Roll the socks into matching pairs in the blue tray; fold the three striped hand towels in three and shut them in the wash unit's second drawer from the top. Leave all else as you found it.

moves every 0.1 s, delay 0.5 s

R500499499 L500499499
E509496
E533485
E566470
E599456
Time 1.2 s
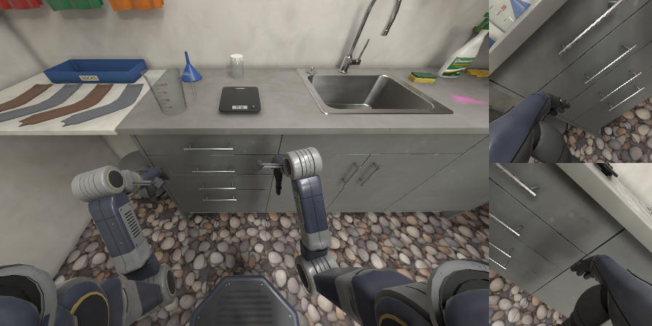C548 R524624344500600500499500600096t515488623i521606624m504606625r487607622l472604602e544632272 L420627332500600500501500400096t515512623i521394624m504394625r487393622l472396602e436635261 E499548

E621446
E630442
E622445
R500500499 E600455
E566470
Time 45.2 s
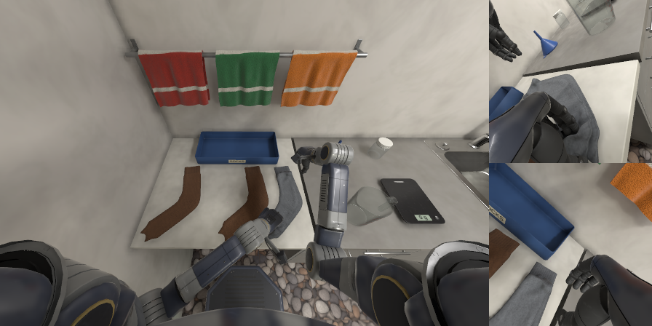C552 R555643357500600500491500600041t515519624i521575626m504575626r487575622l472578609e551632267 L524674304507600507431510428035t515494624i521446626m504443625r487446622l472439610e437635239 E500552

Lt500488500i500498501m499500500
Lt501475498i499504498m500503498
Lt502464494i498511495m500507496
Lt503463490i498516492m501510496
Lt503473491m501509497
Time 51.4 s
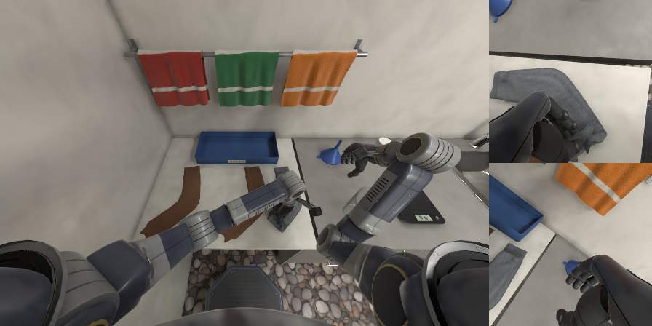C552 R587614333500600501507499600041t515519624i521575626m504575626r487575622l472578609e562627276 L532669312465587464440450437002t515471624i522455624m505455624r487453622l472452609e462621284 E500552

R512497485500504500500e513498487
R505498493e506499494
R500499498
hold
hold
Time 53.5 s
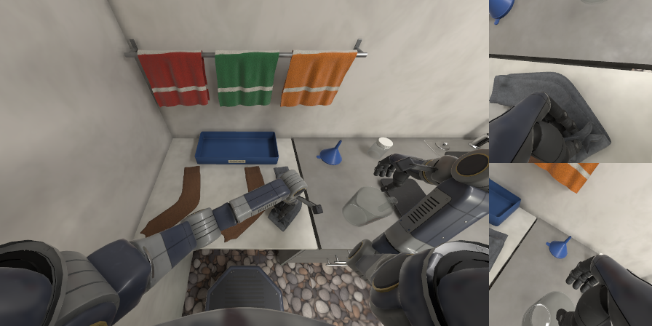C552 R602611319500600500521500598041t515519624i521575626m504575626r487575622l472578609e577626265 L535671315467588466439453436003t515469623i520452625m504452625r487449623l471447611e463620285 E500552

L501499502504500496500m500499500
L501499501503500496500
L501499501503500496500
L502500502504500496500i500501500
L502500502504500497500
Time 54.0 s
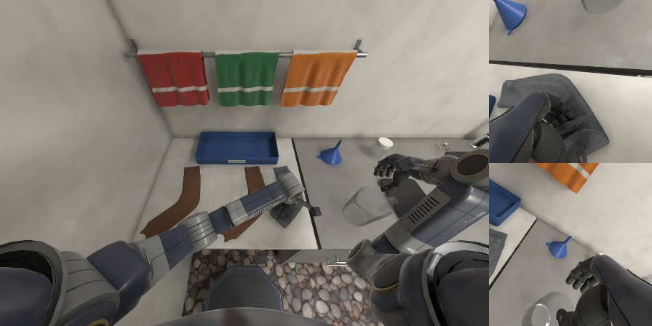C552 R602611319500600500521500598041t515519624i521575626m504575626r487575622l472578609e577626265 L537671317473592473436462433055t515489624i521419625m504418625r487419622l472417610e461622284 E500552

L502499502504500497500
L501499502504500496500
L501499501504500496500
hold
hold
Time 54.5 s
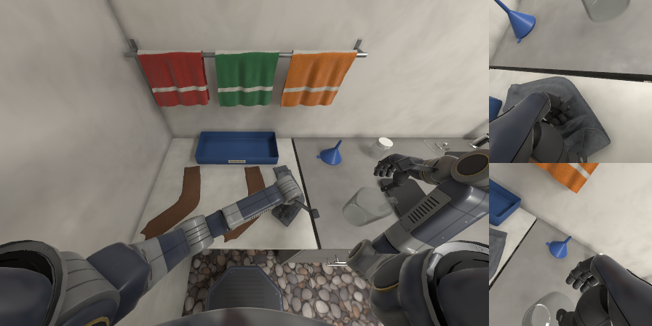C552 R602611319500600500521500598041t515519624i521575626m504575626r487575622l472578609e578626265 L538671319481596480433472431057t515489624i521417625m504417625r488417622l472415609e458624281 E500552

hold
hold
hold
L499496499501500499500t500495500i500505500m500505500r500505500l500504500
L499492499502500498500
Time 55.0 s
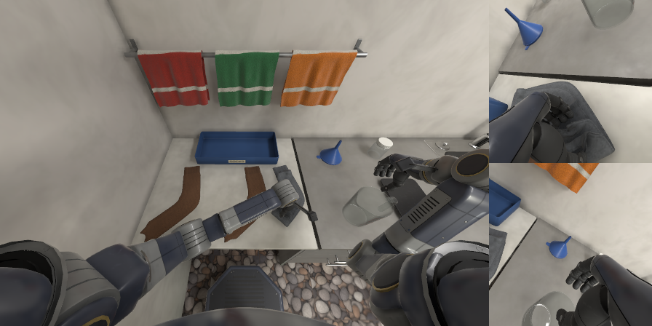C552 R602611319500600500521500598041t515519624i521575626m504575626r487575622l472578609e578626265 L540671320485598485432479429057t515489624i521418625m504417625r488417622l472415609e457625280 E500552

L498489498504500496500t500495500i500505500r500505500l500504500
L498488498505500495500t500499500i500501500m500499500r500505500l500506500
L497490497506500495500t500492499i500504500m500502500r500505500l500506500
L496493496506500494500t500498500i500502500m500503500r500501500l500501500
L493495493507500493500t500491499i500505500m500503500r500503500l500502500
L491497490507500493500t500502500i500499500r500498500l500498500
L488498488506500494500i500499500
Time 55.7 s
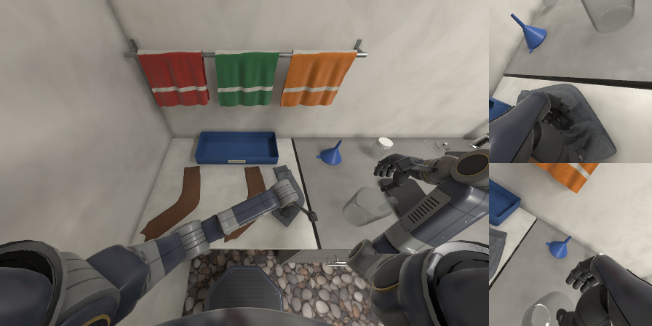C552 R602611319500600500521500598041t515519624i521575626m504575626r487575622l472578609e577626265 L540668320489599488432484429047t515484624i521422625m504422625r488422622l472419609e455626278 E500552

L487498487506500495500
L490499488505500496500
L492500491503500497500
hold
hold
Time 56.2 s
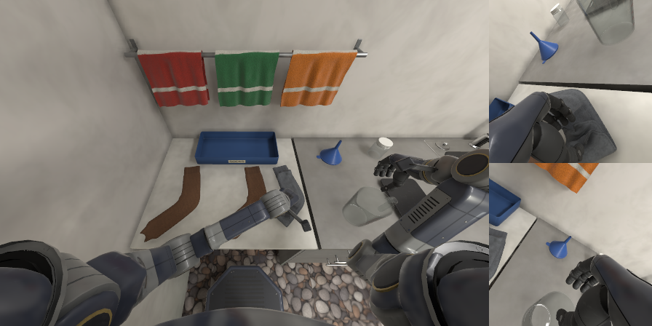C552 R602611319500600500521500598041t515519624i521575626m504575626r487575622l472578609e577626265 L538665318500600501431501428037t515477624i521427625m504424625r488426622l472424609e448631269 E500552

hold
R499499499
L499500498t500497500i500504500m500503500r500504500l500503500
L499502498501500499500t500496500i500502500m500501500l500504500
L499506498t501487498i500507499m500503500
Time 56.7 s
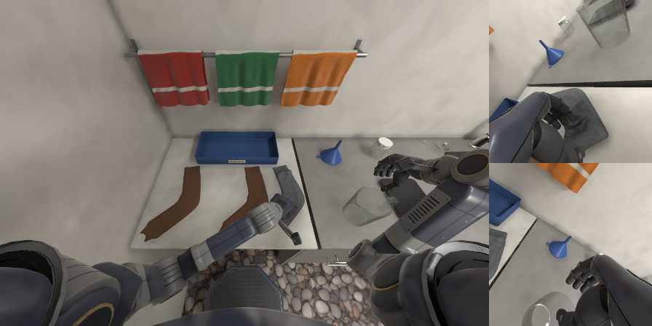C552 R602611320500600500521500598041t515519624i521575626m504575626r487575622l472578609e578626265 L533664314507599508431511428042t515482624i521425625m504424625r488424622l472422609e443635258 E500552

L499510499501500499500t500498500i500502500m500500501
L500512499502500499500t500489498i500507499m500504500
L500512499502500498500t499505501i500498500m500502500
L500511498502500498500
L499509499i500496501
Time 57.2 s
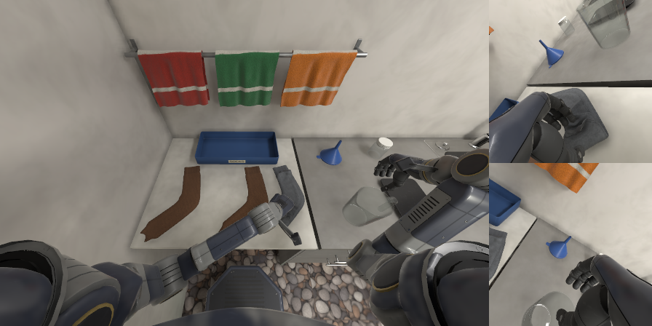C552 R602611320500600500521500598041t515519624i521575626m504575626r487575622l472578609e578626265 L534665313508599508431511428038t515479624i521427625m504426625r488427622l472425609e442635257 E500552

L499508498501500499500
L499506499
L499504499
L499502499
hold
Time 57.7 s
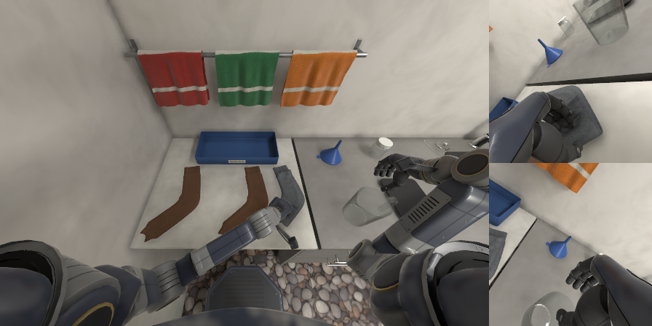C552 R602611320500600500521500598041t515519624i521575626m504575626r487575622l472578609e578626265 L534671314510599511432515429031t515475624i521430625m504429625r488428622l472426609e441635254 E500552

L499501499
Lt500500501
Li500501500
hold
Lt500496500i500505500m500504500r500505500l500504500
L499502500501500499500t500494500i500506500r500506500l500505500
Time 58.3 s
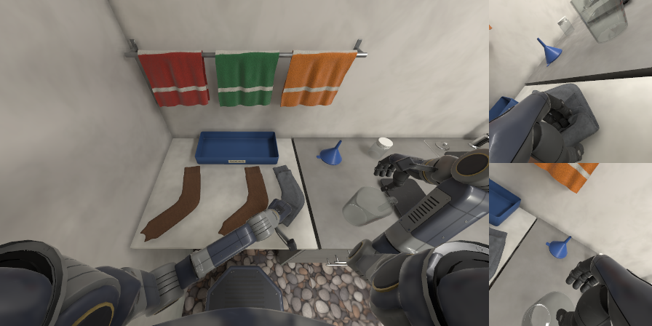C552 R602611320500600500521500598041t515519624i521575626m504575626r487575622l472578609e578626265 L534674314511599512432516429034t515477625i521429626m504429625r488428622l472426609e441635253 E500552

L500502500502500498500i500506500m500505500r500506500
L500501501503500497500t500494500i500506500m500505500r500506500l500505500
L501501501504500497500t500495500i500506500m500505500r500506500l500506500
L501502501504500497500t500495500i500506500m500505500r500506500l500506500
L500502500503500497500t500495499i500507499m500505500r500506500l501506500
L500502501503500497500t501494499i500507499m500505500r500506499l501506500
L501502502503500497500i500506500m500505500r500506499l500506500
L500501502503500497500i500505500m500505500r500506500l500506500
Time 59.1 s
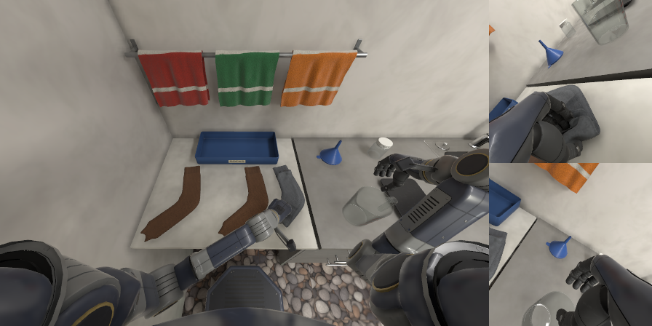C552 R602611320500600500521500598041t515519624i521575626m504575626r487575622l472578609e578626265 L535674314514598515432520429020t515471625i521436626m504436625r488436622l472433610e440636251 E500552

L500501501503499497500t500495500i500507499m500505500r500505500l500506500
Lt500499500i500502499m500506500r500505500l500506500
Lm500506500r500506500l500506499
Lm500507499
Lt501495499i499503499m500502498
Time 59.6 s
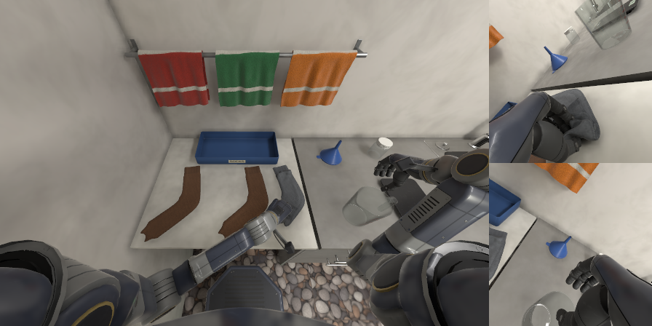C552 R602611320500600500521500598041t515519624i521575626m504575626r487575622l472578609e578626265 L536674315519596520433527431009t515467624i521443626m504442625r488444621l473442610e440636249 E500552

Lt502484495i499509497m500504497
Lt503472490i499515495m501507496
Lt504466485i499518492m501510495
hold
Li496518492m501511495
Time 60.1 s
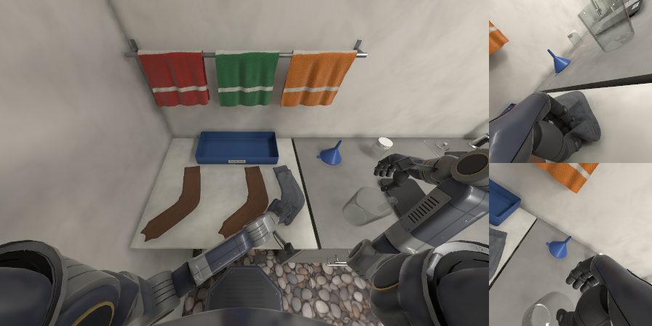C552 R602611320500600500521500598041t515519624i521575626m504575626r487575622l472578609e578626265 L536674316521595523434531431007t515468625i521445626m504448627r487452622l472451609e439636248 E500552

Lt503467485i493515493
Li494516493
L499499500498500501500i497518492m500512494
L499497501496500503500
L501494502494500506500
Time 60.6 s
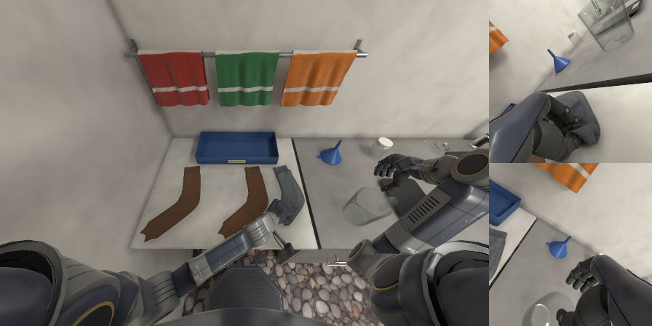C552 R602611320500600500521500598041t515519624i521575626m504575626r487575622l472578609e578626265 L536674316521595523434531431003t515465625i526448625m504447626r487452622l472451609e439636248 E500552

L502491502493500507500
L502489503492500508500
L502490503491500509500
L503491504490500509500
L504492505490500510500t506467485
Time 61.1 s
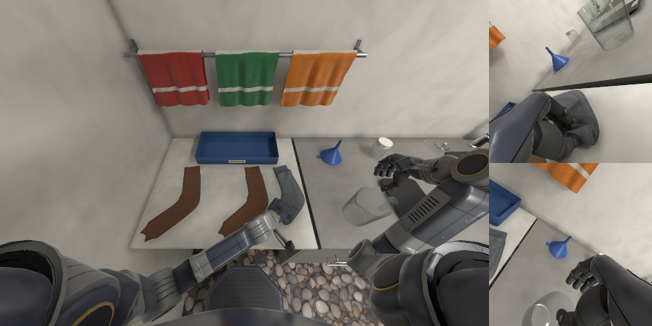C552 R602611320500600500521500598041t515519624i521575626m504575626r487575622l472578609e578626265 L536673316516597517433524430002t513464624i521447626m504447626r487453622l472451609e441635252 E500552

L505493506490500510500
L506494507490500509500
L506495508490500509500i498518492
L506496508490500509500
L506498508491500509500m501512494
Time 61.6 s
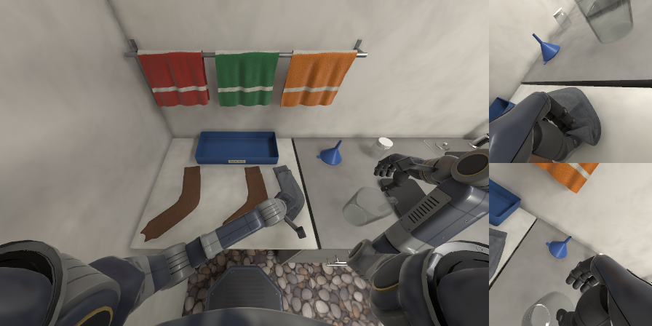C552 R602611320500600500521500598041t515519624i521575626m504575626r487575622l472578609e578626265 L537669318502600502431503428002t513464624i521447626m504447626r487453622l472451609e446633265 E500552

L506500508491500509500
L507502508490500509500
L507504508490500509500i494516493
L506505507492500508500
L505505506493500507500
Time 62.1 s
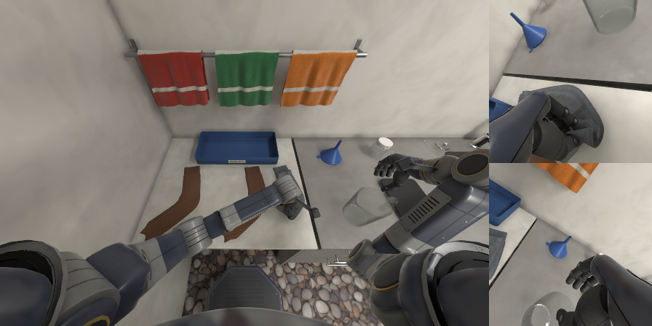C552 R602611319500600500521500598041t515519624i521575626m504575626r487575622l472578609e578626265 L541666322482597482433474430001t514464624i525449625m504447626r487453622l472451609e460622284 E500552

L504505505494500506500i498518492
L502503503496500504500
L500502501
L499500500500500500500t507467485m502512495
hold
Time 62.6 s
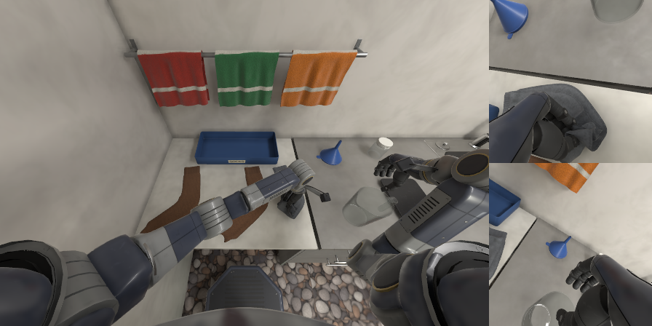C552 R602611319500600500521500598041t515519624i521575626m504575626r487575622l472578609e577626265 L544668325468589467439454436001t513463624i521448626m503448626r487453622l472451609e472612290 E500552

Lm502512494
Li501519492
hold
L499500500501500499500t505477490i501510495m500504496r499494501l498494502
L500501500503500498500t502500499i500489501m499489500r499482501l498484502
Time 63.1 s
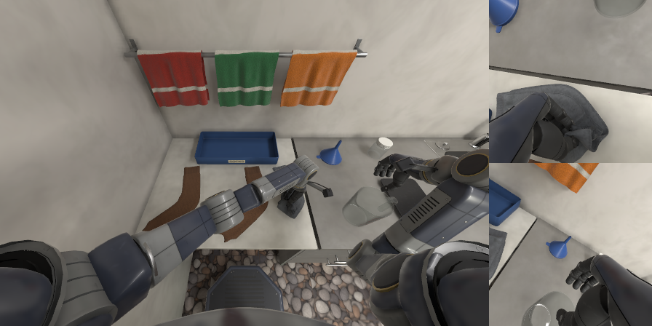C552 R602611319500600500521500598041t515519624i521575626m504575626r487575622l472578609e577626265 L545670327463585462441447439001t512464624i518448626m503448626r487453622l472451609e479605292 E500552

L500502501503500497500t502517500i499480500m499479499r500474500l500473501
L500502501503500496500t501522500i499477499r500477499
L500501502505499496500t500520500i499482499m500487499r501487499l502488499
L501500503506498496500t500508499i500492499m500493499r501494499l502494498
L501499503506497495500t500501500i500498500m500496500l501496499
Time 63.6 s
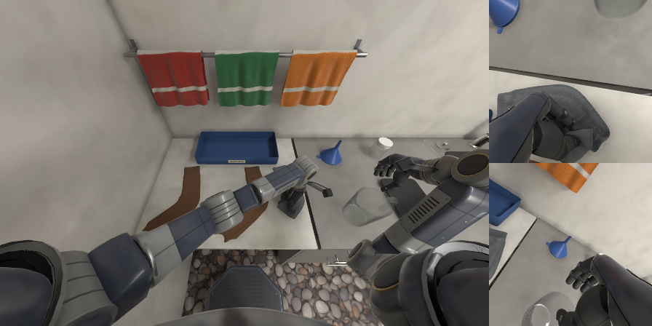C552 R602611319500600500521500598041t515519624i521575626m504575626r487575622l472578609e577626265 L545670327464586463441448438002t514464624i522447626m505446626r487450623l471448610e479605292 E500552

L501498503506497495500
L501499504505497495500r500499500
L502499503505498495500
L501499503506498495500e491505500
L501499503506497495500
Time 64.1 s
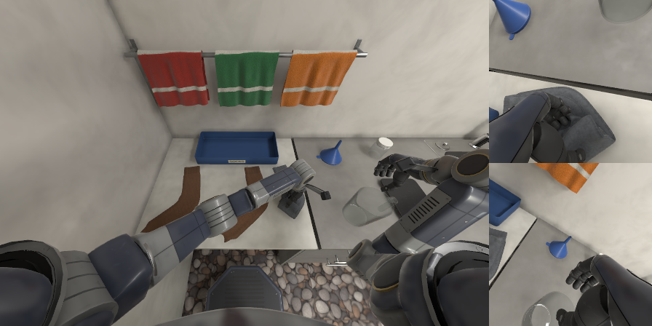C552 R602611319500600500521500598041t515519624i521575626m504575626r487575622l472578609e577626265 L546671329471591470439459433046t515485624i521423625m504424625r488423622l472422609e475609291 E500552

L501499503506497495500
L501499503506498495500
L501499503506498495500
L501499503506497495500
L501499503506497496500
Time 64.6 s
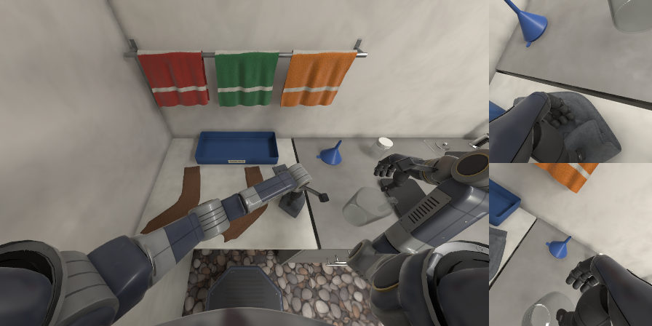C552 R602611319500600500521500598041t515519624i521575626m504575626r487575622l472578609e577626265 L548671332481596479439472426046t515484624i521423625m504423625r488422622l472420609e470614290 E500552

L501499503505498496500
L500499502503499497500
hold
hold
hold
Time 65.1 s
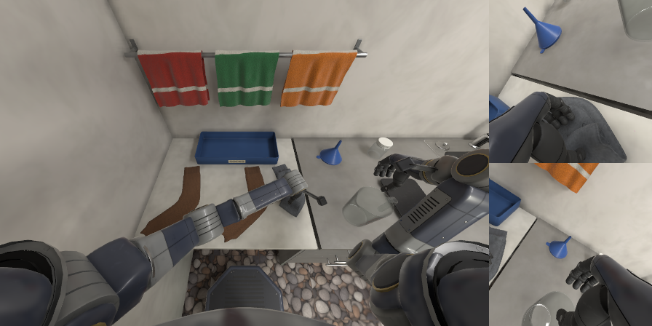C552 R602611319500600500521500598041t515519624i521575626m504575626r487575622l472578609e577626265 L549671334491599489441486421046t515484624i521423625m504423625r488422622l472420609e466617288 E500552

L499495498501499499500
L498490497502499499500
L496486496502499499500
L494483495503499498500
L491482494503499497500
L489482493503498498500
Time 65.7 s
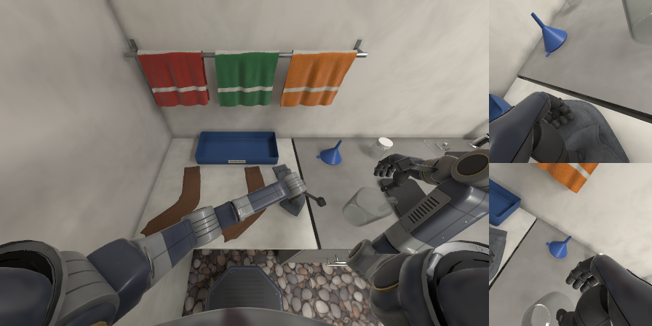C552 R602611319500600500521500598041t515519624i521575626m504575626r487575622l472578609e577626265 L550671336495600493442491419046t515484624i521423625m504423625r488422622l472420609e465619287 E500552

L488485492503498499500
L487488492502499499500
L484489491
L481490490500499500500
L477490489
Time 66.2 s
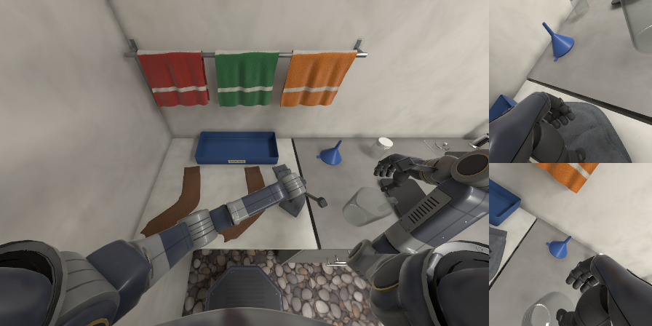C552 R602611319500600500521500598041t515519624i521575626m504575626r487575622l472578609e577626265 L548663334498600497443497418046t515484624i521423625m504423625r488422622l472420609e461621285 E500552

L474490488500499500500
L471491487500498500500
L469491486
L465492485500499501500
L462493484
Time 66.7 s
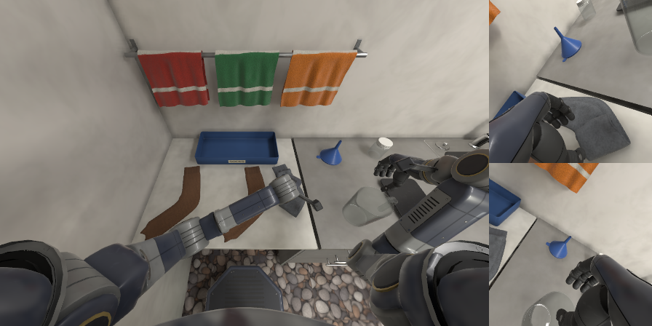C552 R602611319500600500521500598041t515519624i521575626m504575626r487575622l472578609e577626265 L540656330500600500445500416046t515484624i521423625m504423625r488422622l472420609e454626280 E500552

L459494483500499500500
L457494482499498500500
L454495481
L452496481500499501500
L453497482
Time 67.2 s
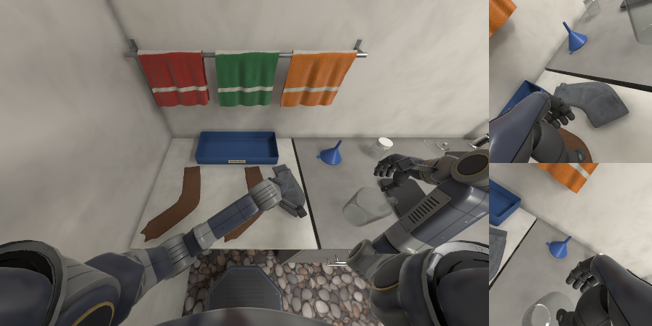C552 R602611319500600500521500598041t515519624i521575626m504575626r487575622l472578609e578626265 L524652323500600501447501415046t515484624i521423625m504423625r488422622l472420609e445632269 E500552

L457499483
L465500486500499501500
L475500490
L486500494
hold
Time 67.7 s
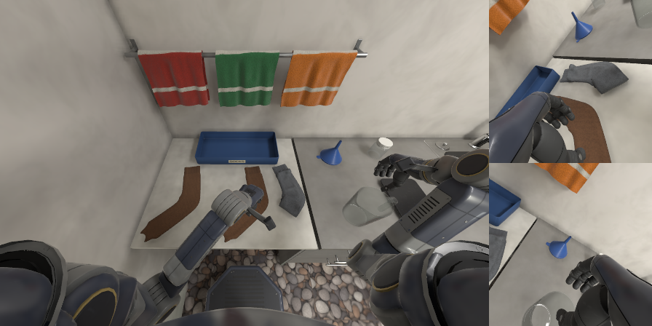C552 R602611320500600500521500598041t515519624i521575626m504575626r487575622l472578609e578626265 L501649314501600500449501414046t515484624i521423625m504423625r488422622l472420609e439636243 E500552

hold
hold
R490501499501501500500i500499500m500499500r500498500l500497500
R480505500501503500500t501506499i500496499m501497499
R471509500501504500500t500502500i500497500r500498500
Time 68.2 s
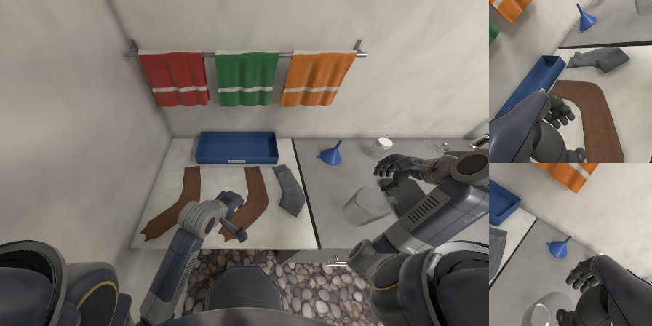C552 R602611320500600500521500598041t515519624i521575626m504575626r487575622l472578609e578626265 L485648308500600501450500413046t515484624i521423625m504423625r488422622l472420609e440633224 E500552

R464511501502505499500t501508499i500495499m500497499
R460513502502506499500t500498500i500501500m500501500
R459515502502506499500t500498500i500501500m500500501
R461517501503506499500
R463518501503507500500
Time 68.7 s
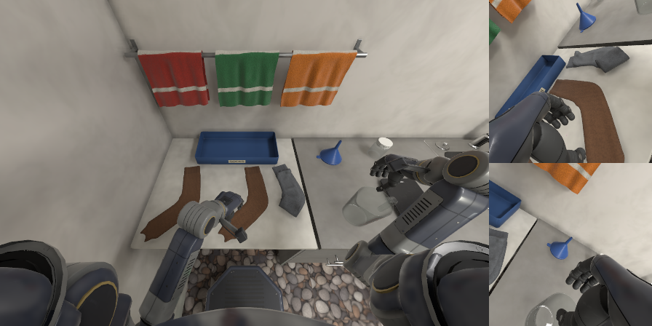C552 R598612320500600501523499597039t515520624i521574625m504574625r487574622l472576609e575628264 L485648307499600500450500413046t515484624i521423625m504423625r488422622l472420609e440633224 E500552

R466518500503507500500
R469519500502506499500
R471521499502506499500
R472523499503506499500
R473524499503506498500
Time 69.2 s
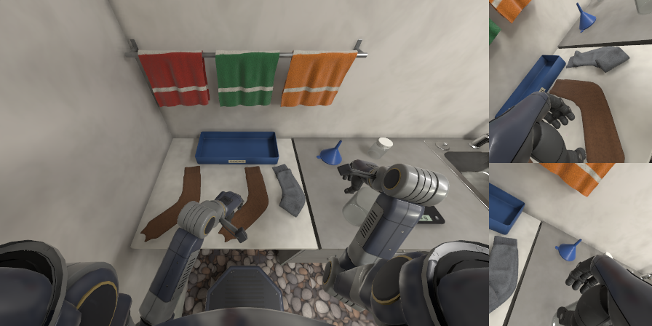C552 R578620322502600505533495594036t515521624i521573625m504573626r487573622l472575609e558634254 L485648307499600500450500413046t515484624i521423625m504423625r488422622l472420609e440633224 E500552

R474526498503506498500
R475528498503506499500
R476528498503506499500
R478529499502506498500
R480529499502506498500e495495486
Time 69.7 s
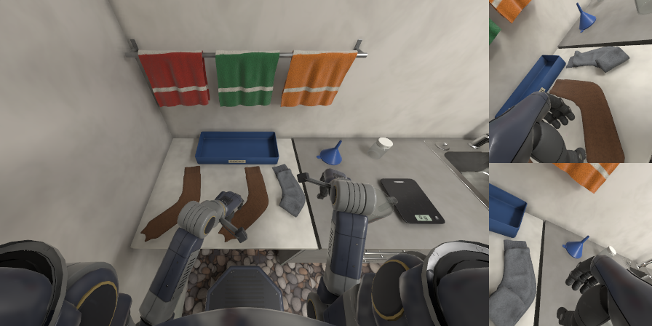C552 R561631322504599509545490589036t515521624i521573625m504572626r487573622l472575609e545635237 L485648308500600500450500413046t515484624i521423625m504423625r488422622l472420609e440633224 E500552

R484527499503506499500e495496488
R488526499503505499500
R493523499503504499500
R497521499502504498500
R499517500502502498500
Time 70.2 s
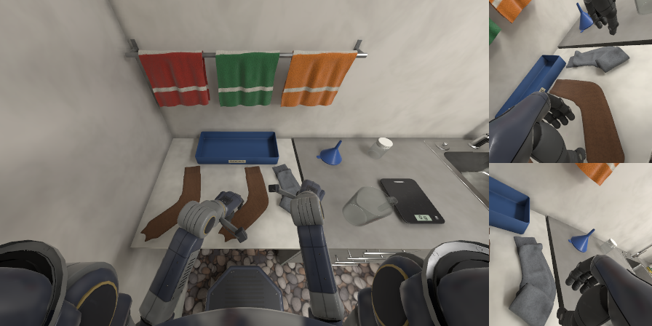C552 R548647322509599513554484583036t515521624i521573625m504572626r487573622l472575609e541632222 L485648308500600500450500413046t515484624i521423625m504423625r488422622l472420609e441633224 E500552

R500514501502500499500
R502510500
R502507500501500499500
hold
hold
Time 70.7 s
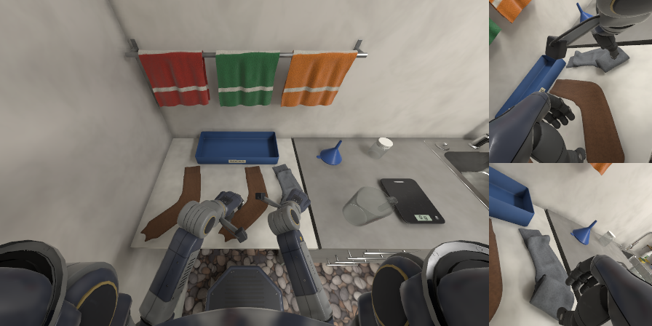C552 R542660322514598517561479576036t515521624i521573625m504572626r487573622l472575609e539630218 L485648308500600500450500413046t515484624i521423625m504423625r488422622l472420609e441633224 E500552

hold
hold
hold
R501500499
hold
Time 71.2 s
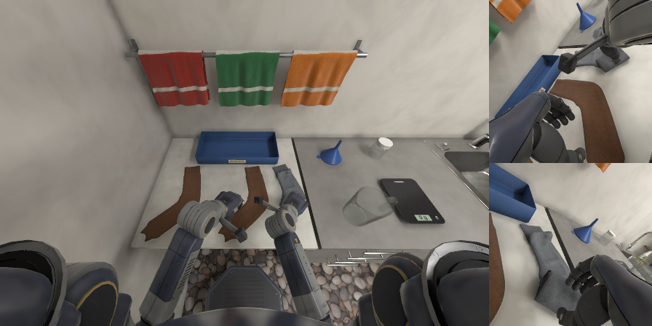C552 R543666323515597519561476576036t515521624i521573625m504572626r487573622l472575609e539630217 L485648308500600500450500413046t515484624i521423625m504423625r488422622l472420609e441633224 E500552

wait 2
R500503499
R500507499
R500510499
R500511499
R500511499
R500510499
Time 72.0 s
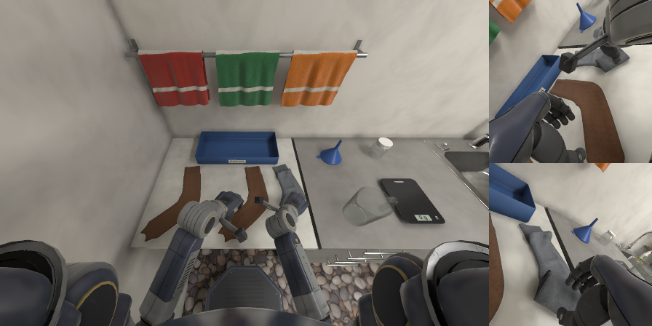C552 R543666323515597519561476576036t515521624i521573625m504572626r487573622l472575609e539630216 L485648308500600500450500413046t515484624i521423625m504423625r488422622l472420609e441633224 E500552

R500507499
R500505499
R500503500
R500502499i500499500
R500501499m500500499
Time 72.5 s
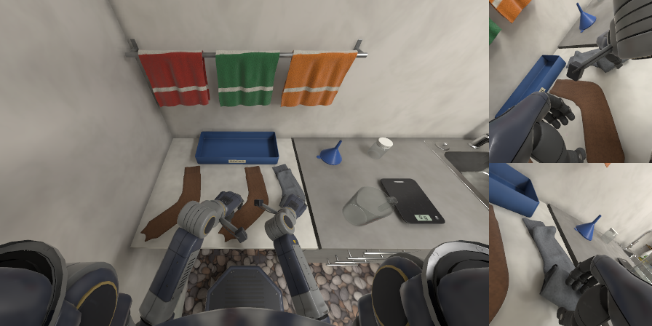C552 R543672323515597519561476576036t515521624i521573625m504572626r487573622l472575609e538629216 L485648308500600500450500413046t515484624i521423625m504423625r488422622l472420609e441633224 E500552

hold
hold
R501501500501500499500t500504500i500495500m500496500r500494500l500495500
R501501501502500498500
R501500501503500498500i500495500r500494500l500495500
